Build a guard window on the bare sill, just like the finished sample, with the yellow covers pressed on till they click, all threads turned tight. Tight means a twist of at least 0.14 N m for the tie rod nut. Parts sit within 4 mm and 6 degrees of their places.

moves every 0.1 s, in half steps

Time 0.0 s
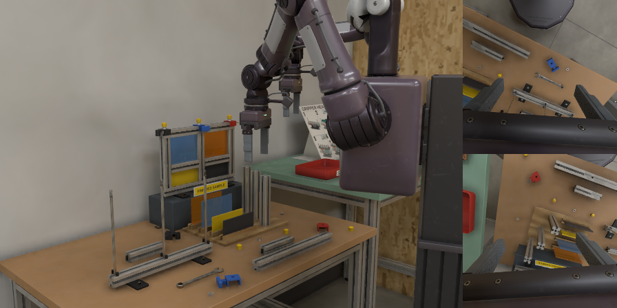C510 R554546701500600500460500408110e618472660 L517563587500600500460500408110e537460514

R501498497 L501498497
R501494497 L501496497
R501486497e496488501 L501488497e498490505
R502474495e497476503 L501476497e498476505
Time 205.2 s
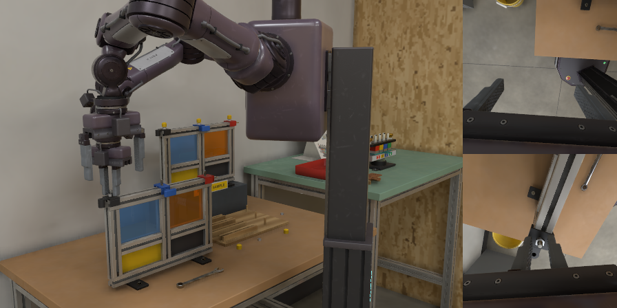C510 R419585573500600500597500477023e472484618 L439556507500600500572500569110e477474445

R503498501498386501500e500494489
R503498503501388502500e499506498
R503498501501388502500e499506498
R503498501500386500500
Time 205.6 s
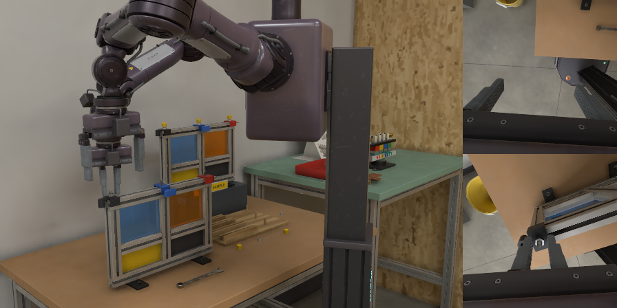C510 R419585573500600500580500560023e472483617 L439556507500600500572500569110e477474445

R503498501500386500500e500496489
R504498501499388503500e498508501
R505500502498388501500e498508501
R503498503500386500500e499506496
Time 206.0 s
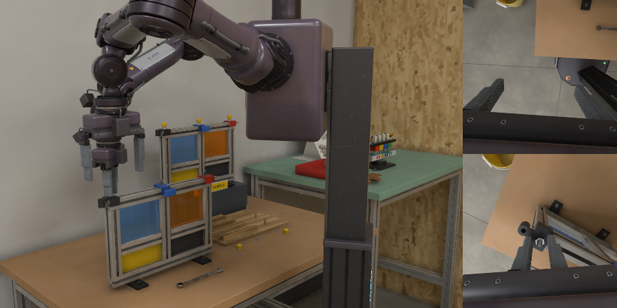C510 R419585573500600500517500599023e472482617 L439556506500600500572500569110e477474445

R503498501501386502500e499502492
R503498501498388501500e499506496
R503498501500388500500e499506498
R503500503500386500500e499506498
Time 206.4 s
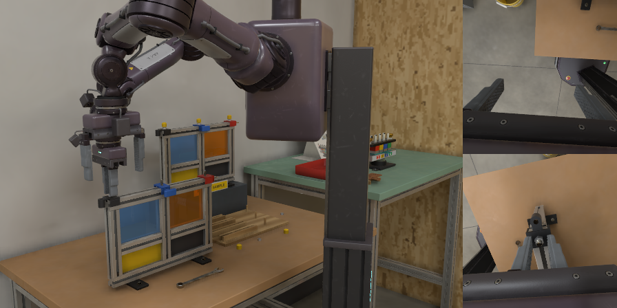C510 R419585573500600500427500569023e472483617 L439556507500600500572500569110e477474445

R503498503500386500500e500502494
R503498501498388501500e499500492
R504498501498388501500e499504496
R504498501501394502477
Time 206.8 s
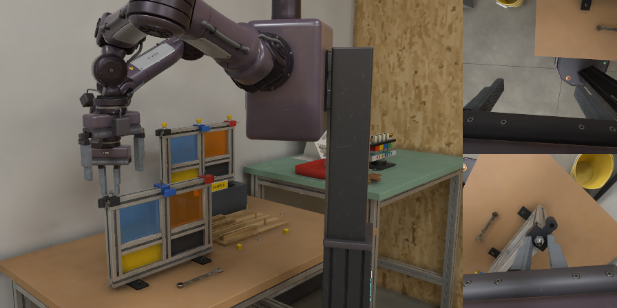C510 R419585573500600500401500489023e472482617 L439556507500600500572500569110e477474445

R503500501501434502500
R503498501
hold
R503498501500500500500
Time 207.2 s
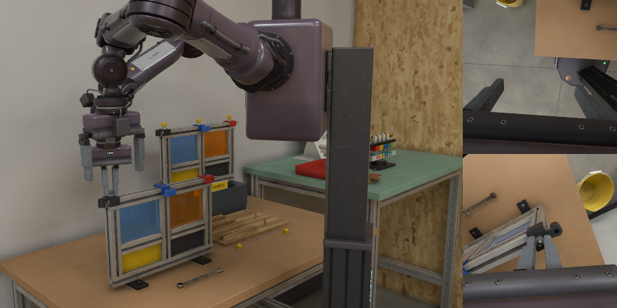C510 R419585573499600500408499461012e472481616 L439556507500600500572500569110e477474445

hold
hold
hold
R504498501500548500500
R503498501500596500500
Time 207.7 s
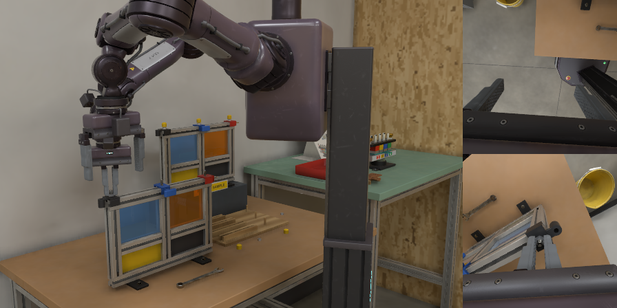C510 R419585573499600500403500475012e472482617 L439556507500600500572500569110e476474445

R503498501498612501500
R503498501498614501500
R503498501500614500500
R503498501500614500500
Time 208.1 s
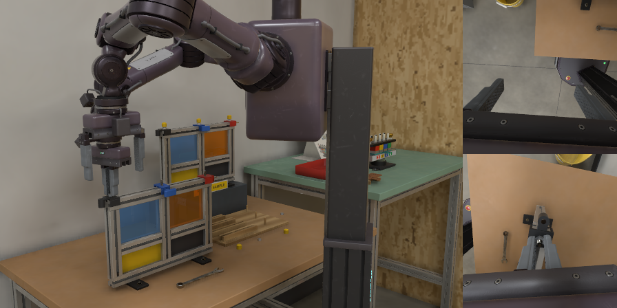C510 R419585573500600500418500557012e471489620 L439556507500600500572500569110e477474445

R501498502500612500500
R501498502500612500500e498516501
R501498502498612501500e499500498
R501498504500612500500e500496494
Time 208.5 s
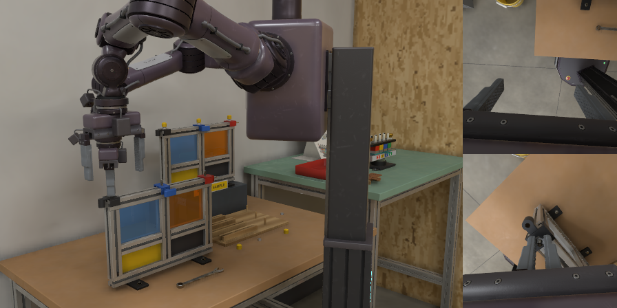C510 R419585573500600500490500600012e471492621 L439556507500600500572500569110e476474445

R501498504500614500500e500500494
R501498504500614500500e499504498
R501498504500612500500e499502496
R501498504500612500500e499500492
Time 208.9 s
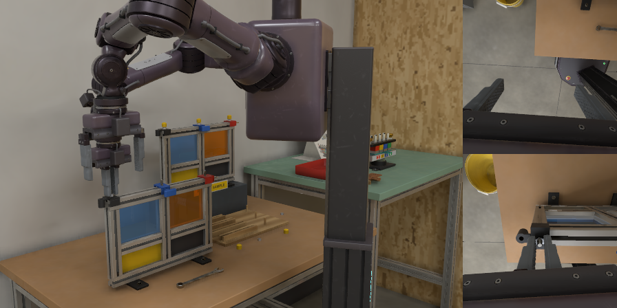C510 R419585572500600500562500578012e471492621 L439556506500600500572500569110e476474445

R502498506502612499500e499502492
R502498506502612499500e499504492
R502498506502614499500e499498492
R502500506500614500500e499496492
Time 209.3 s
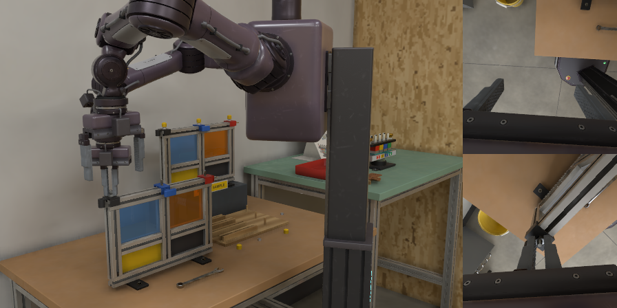C510 R419585572500600500600500493012e471492621 L439556506500600500572500569110e477474445

R504500505500612500500e500506494
R504500505502612499500e499504490
R504500505501612497500e498502494
R504500505499612498500e499504496
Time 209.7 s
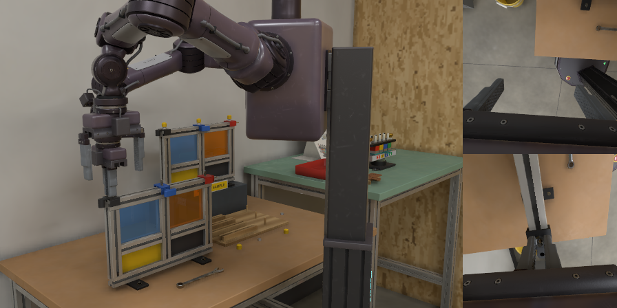C510 R419585572499600500567500426012e471492621 L439556507500600500572500569110e476474445

R504500505500614500500e500504494
R504500505500606500511
R506500504499564498500
hold
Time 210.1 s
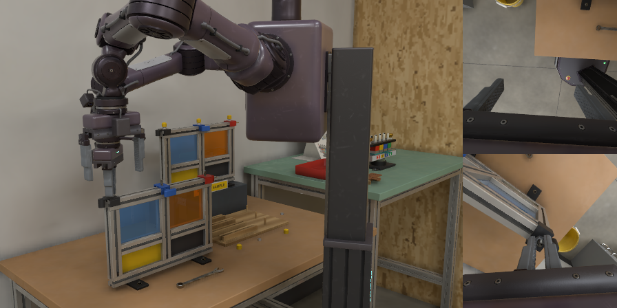C510 R419585573500600500492500400012e471494622 L439556507501600500572500569110e477475445

R505498502500502500500
hold
hold
hold
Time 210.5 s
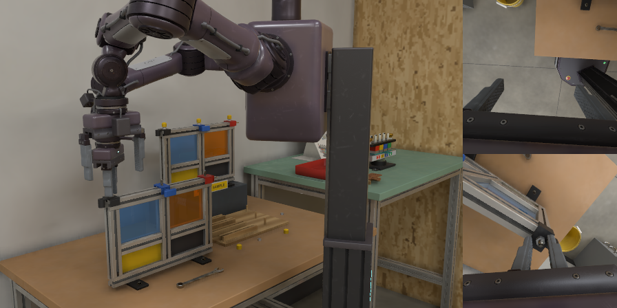C510 R419585573500600500491500400023e471494622 L439556507500600500572500569110e477475445

R503500501
hold
hold
hold
R505498502500452500500e500482487
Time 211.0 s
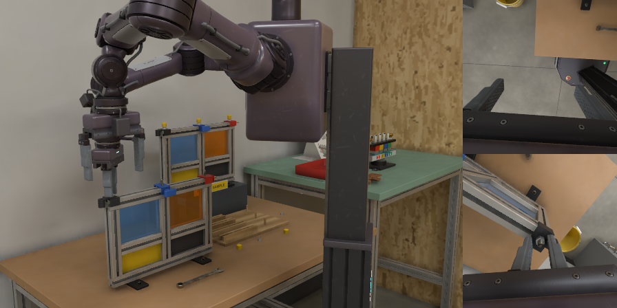C510 R419585573500600500491500400023e471495622 L439556507500600500572500569110e477475445

R503498503500404500500
R503496501501388502500
R504498501501386502500
R504498501500386500500e502472482
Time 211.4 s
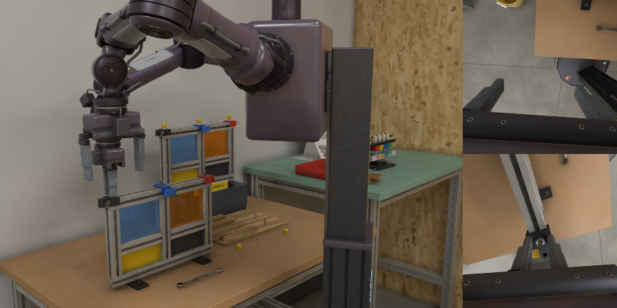C510 R419585573500600500556500417023e471488620 L439556507500600500572500569110e477474445

R503498501500388500500
R503498501500388500500
R504498501498386501500e501492491
R503498503498386501500e499502498
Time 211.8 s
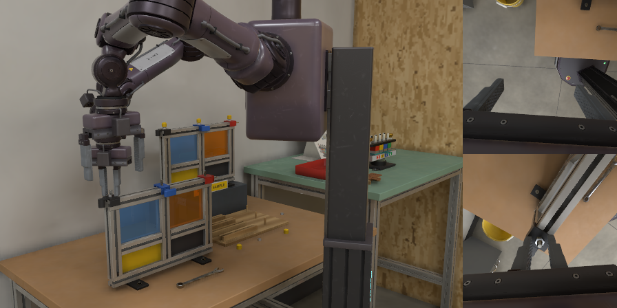C510 R419585573500600500600500501023e472483617 L439556506500600500572500569110e477474445

R501498504501388502500e499506496
R503498501501388502500e500502494
R504498501500388500500e500502494
R503498501498386501500e499504496
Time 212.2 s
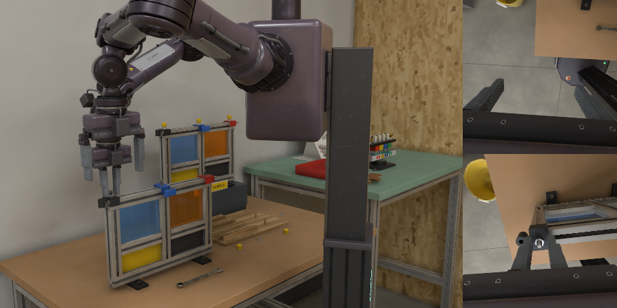C510 R419585573500600500564500577023e472483617 L439556507500600500572500569110e477474445

R503498501498386501500e499504496
R503498503501388502500e499506496
R503498503501388502500e499506496
R503500501500386500500e500502494
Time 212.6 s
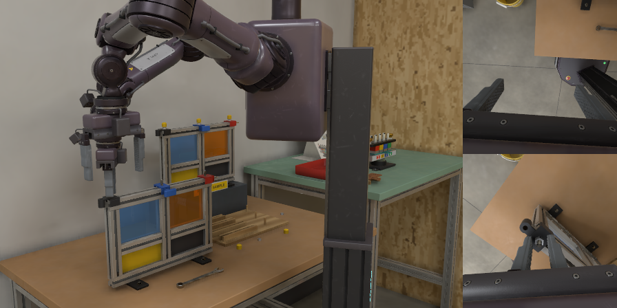C510 R419585573499600500482500598023e472483617 L439556507500600500572500569110e477474445

R503498501498386501500e500500494
R503498501498386501500e501498496
R505498502500386500500e500500494
R505498502501388502500e498506494
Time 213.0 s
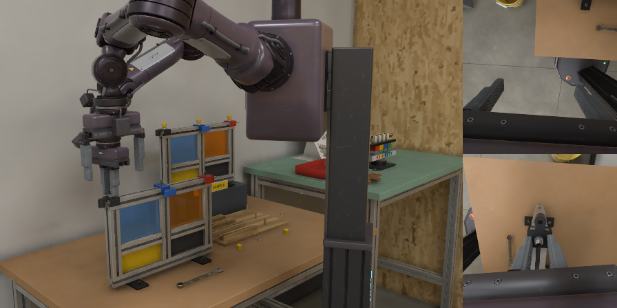C510 R419585573500600500413500549023e472482617 L439556507500600500572500569110e477474445

R504498501500388500500e499508496
R503500501500386500500e499508496
R503500501498394501477
R503498501500436500500
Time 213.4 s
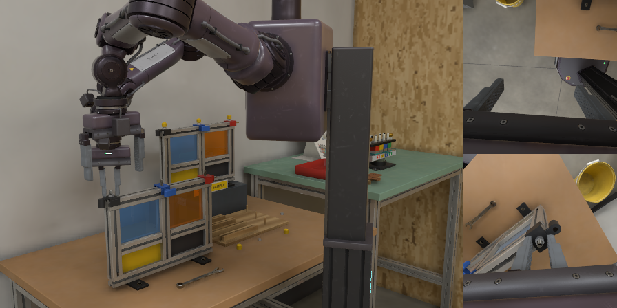C510 R419585573500600500406500467023e472482617 L439556507500600500572500569110e477474445

R504498501500478500500
hold
R503498503
hold
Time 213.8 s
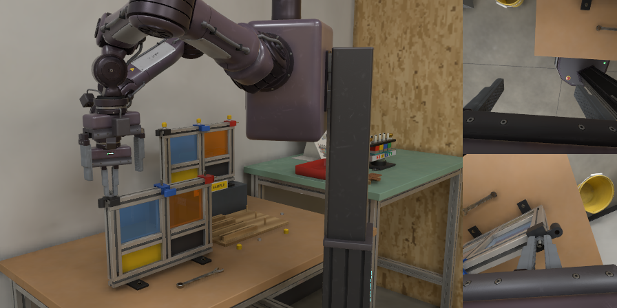C510 R419585573500600500409500458012e472481616 L439556507500600500572500569110e477474445

hold
hold
R503498503500548500500
R503498503500598500500
R503498501500612500500
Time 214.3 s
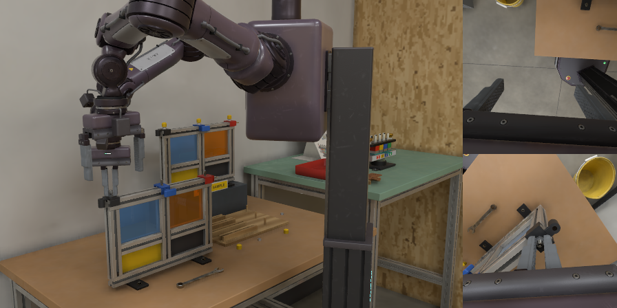C510 R419585573500600500400500494012e472484618 L439556507500600500572500569110e477474445

R503498501500612500500
R503498501500614500500
R503498503500614500500
R503498503500612500500e498524501
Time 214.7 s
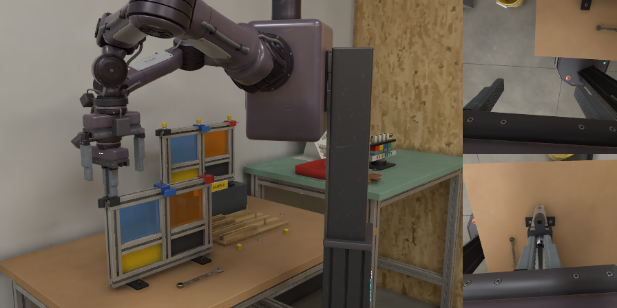C510 R419585573499600500431500572012e471491621 L439556507500600500572500569110e477474445

R501498504500614500500e499510496
R501498504500614500500e499504492
R501498504500614500500e499502492
R501498504500612500500e499502492
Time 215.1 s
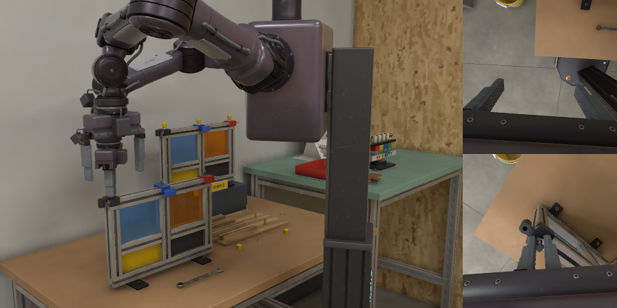C510 R419585573499600500511500599012e471492621 L439556506500600500572500569110e477474445

R501498504500614500500e499508492
R501498504500614500500e499504492
R501498504500612500500e499498492
R501498504500612500500e499502496
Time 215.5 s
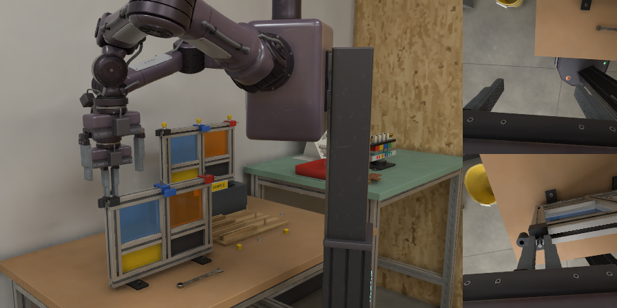C510 R419585573500600500583500555012e471493621 L439556507500600500572500569110e476474445

R502498506500614500500e500500494
R502498506500614500500e500498489
R504498505502614499500e499498492
R504498505502612499500e498504494
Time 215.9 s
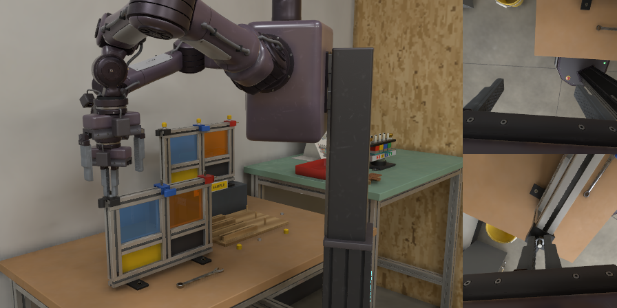C510 R419585572499600500598501482012e471492621 L439556506501600500572500569110e477475445

R504498505499612498500e500504489
R504498505499614498500e499500492
R504498505502614499500e499502490
R504498505502614499500e498504494
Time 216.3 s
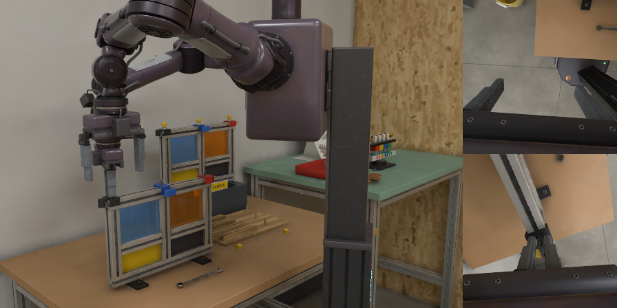C510 R419585573499600500540500408012e471493621 L439556506500600500572500569110e476474445

R503498503500604500511
R503498503500564500500
R503498503500522500500
hold
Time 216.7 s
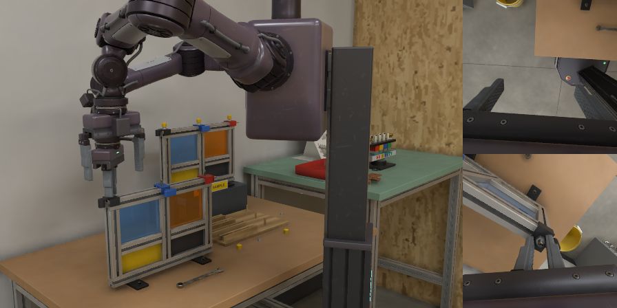C510 R419585573499600500490500401023e471495622 L439556507500600500572500569110e476474445

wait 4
R504500501
hold
hold
hold
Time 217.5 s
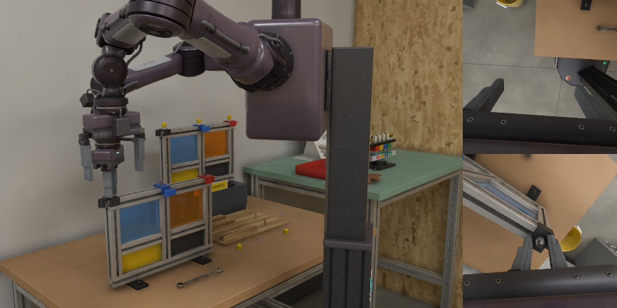C510 R419585573499600500490500400023e471495622 L439556507500600500572500569110e477474445

R504498501500452500500
R504498501500404500500e500474487
R503496503500388500500
R504496501500388500500
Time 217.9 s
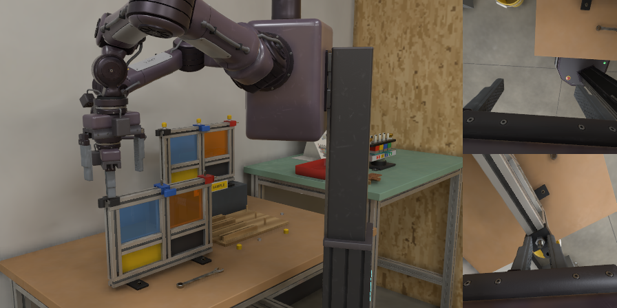C510 R419585573500600500547500412023e471490620 L439556507500600500572500569110e477474445

R503498501498388501500e502470482
R503500503500386500500
R503498503501386502500
R504498501499388503500e501490491
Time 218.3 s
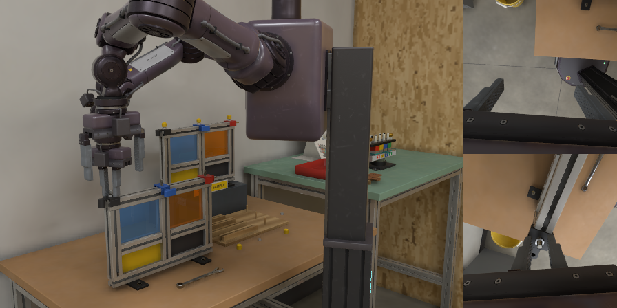C510 R419585573500600500598500479023e472484617 L439556507500600500572500569110e477474445

R503498501498388501500e500500494
R503498503500388500500e499504492
R503498503501386502500e498506494
R503498501501386502500e499506496
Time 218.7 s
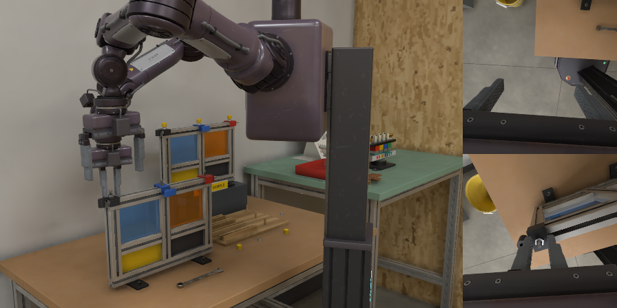C510 R419585573500600500579500561023e472483617 L439556507500600500572500569110e477474445

R503498501500388500500e499508496
R504498501500388500500
R503498501498388501500e500498494
R503498501498386501500e499504498
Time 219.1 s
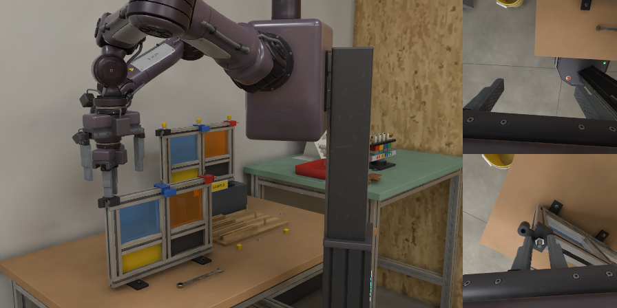C510 R419585573500600500504500600023e472482617 L439556507500600500572500569110e477474445

R505500502500386500500e499508496
R503498503501388502500e499506496
R503498501499388503500e499504496
R503498501498386501500e499506496
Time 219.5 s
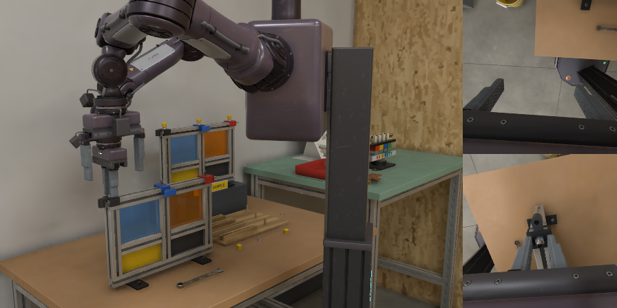C510 R419585573499600500426500568023e472483617 L439556507500600500572500569110e477474445

R503498503500386500500e498506494
R503500503500388500500e499506496
R503500501500388500500e500504494
R504498501500394500477e500502494
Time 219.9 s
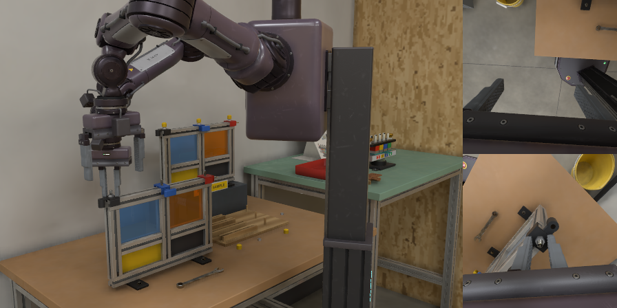C510 R419586573500600500401500487023e472483617 L439556507500600500572500569110e477474445

R504496501500434500500
R503498501
hold
hold
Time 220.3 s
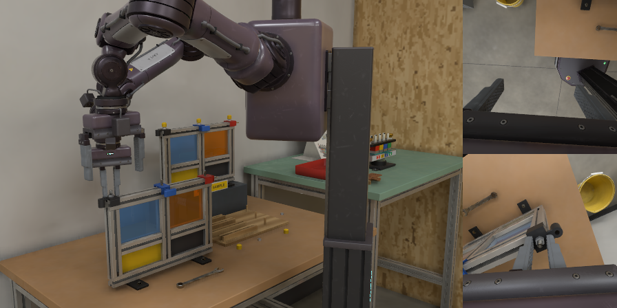C510 R419585573500600500409500459013e472483617 L439556507500600500572500569110e477474445

hold
hold
hold
R504498501500544500500
R504500501500590500500
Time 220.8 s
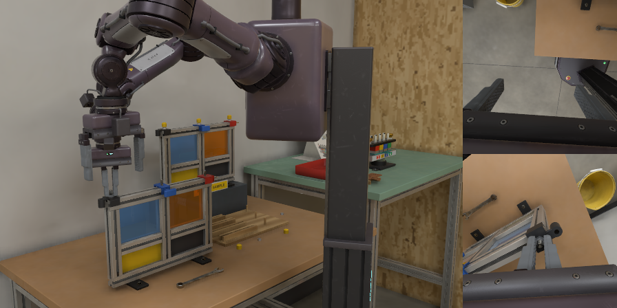C510 R419585573500600500404500472012e472484617 L439556507500600500572500569110e477474445

R503500501500606500500
R503500501500608500500
R503500501500608500500
R503500501500608500500
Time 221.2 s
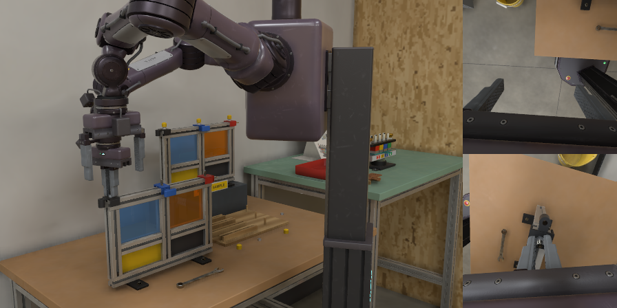C510 R419585573500600500414500551012e471490620 L439556507500600500572500569110e477474445

R503500501500606500500e498518501
R503500501500606500500e498508501
R503500501500608500500e498504501
R503500501500608500500e499502496
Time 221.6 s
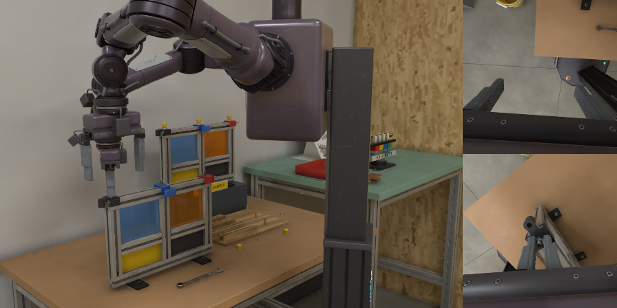C510 R419585573500600500480500598012e471493621 L439556507500600500572500569110e477474445

R503500503500606500500e499502498
R503500503500606500500e499502498
R503500503500608500500e499502496
R503500503500606500500e499502492
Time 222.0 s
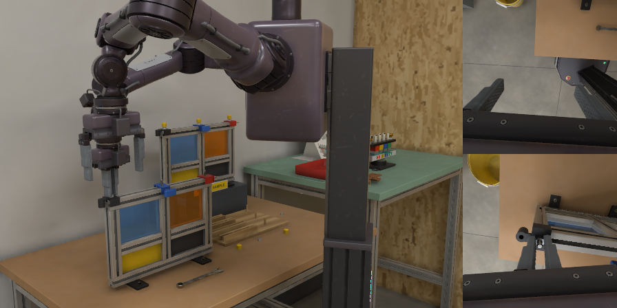C510 R419585573499600500558500581012e471493621 L439556507500600500572500569110e477474445

R503500503500606500500e499502492
R503500503500608500500e500500494
R503500503499608498500e499504492
R503500503499606498500e499508492
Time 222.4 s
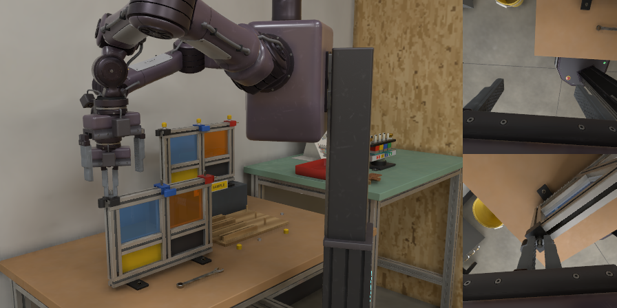C510 R419585573499600500599501512012e471493621 L439556506500600500572500569110e477474445

R503500503500606500500e499500492
R503500503500608500500e500506494
R503500503500608500500e500506494
R503500503500600500500e500502489
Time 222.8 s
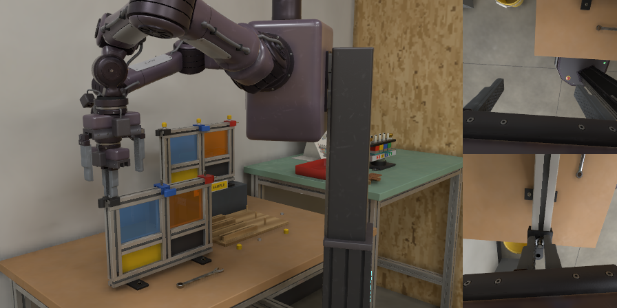C510 R419585573499600500577500436012e471493621 L439556507500600500572500569110e477474445

R503500503499562498500
R503500503500522500500
hold
hold
